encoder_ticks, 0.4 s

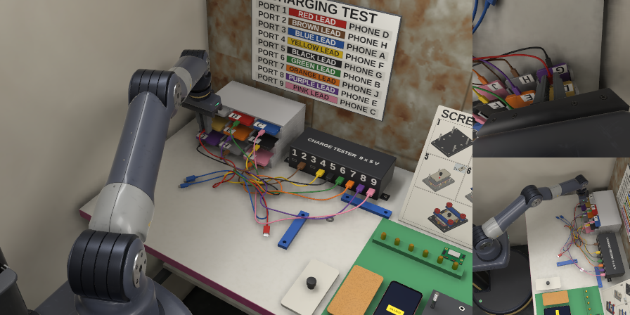R joints -24 73 30 -3 72 25, 689 265 72, 11 -1 -99, 1 100 -1, 11. Torso joints 505. Base. Camera -325 -536 980, 65 44 -62, 55 -83 -2
1778,2876,2387,2012,2865,2333,11,505,0,0,2048

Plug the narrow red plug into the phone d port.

1778,2875,2389,2010,2863,2333,0,505,1,0,2047
